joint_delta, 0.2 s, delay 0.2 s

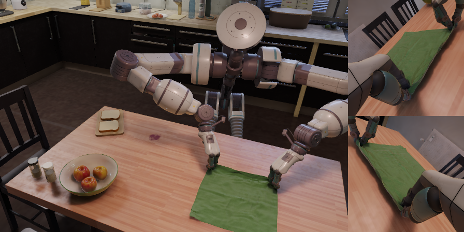R joints -34 132 53 135 41 -58 91, 620 -106 27, 4 1 -100, 97 24 4, 0, tips 21 52 153, 31 63 155, 8 56 151. L joints 133 62 -110 117 77 -38 16, 698 181 28, 2 -3 -100, -70 71 -4, 0, tips 21 -53 153, 31 -66 155, 5 -60 154. Torso joints 287. Camera 1661 -188 937, -85 -8 -53, -11 99 2

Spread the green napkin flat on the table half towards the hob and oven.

R500500500500500500499514t501486500i500516500m498523504 L500500500500501500499514t500516500i498484500m500483500
